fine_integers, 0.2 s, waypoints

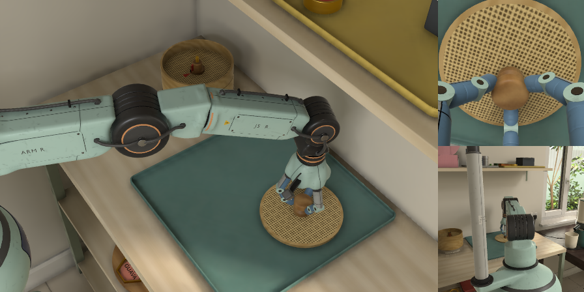R 641 -287 51, -1 1 -100, 16 99 1, 33, tips 0 -25 145, 20 13 144, -21 12 145. Base. Camera -1 -855 1122, 40 55 -73, 81 -59 0
64145,-28671,5086,-2584,-31230,-103,3332,0,-2540,14491,2022,1251,14402,-2149,1238,14458,0,0,0

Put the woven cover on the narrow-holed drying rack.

64145,-28671,8886,-2585,-31236,-107,1886,0,398,12851,-1263,-825,11853,1233,-764,11922,25,2,-3
